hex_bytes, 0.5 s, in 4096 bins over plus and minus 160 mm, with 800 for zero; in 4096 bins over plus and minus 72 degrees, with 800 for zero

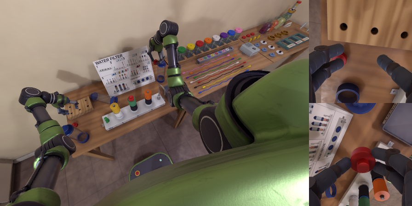R 8 550 655, -2 100 -1, 87 1 -50, 27, tips 0 -21 145, 12 23 146, -12 24 146. L -573 725 366, 0 100 0, 84 0 54, 46, tips 0 32 145, 12 -31 147, -12 -31 147. Base. Camera 831, 0 86 50, 100 0 0

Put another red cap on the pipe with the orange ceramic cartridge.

7F97F87FF800800800E6C8008008008008008008008008008027F88057FC800800A2D8008008008008008008008008004A2A07800
